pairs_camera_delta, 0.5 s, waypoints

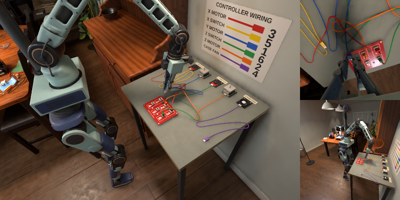R 88 -64 865, -10 70 71, 34 70 -63, 14. Base. Camera 1507, -12 -67 -73

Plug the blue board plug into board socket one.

position x=-27 y=+3 z=-13 rotation rx=+8.8 ry=+11.8 rz=-15.4 grip=-14 | base forward=+0 left=+0 turn_left=+0.0
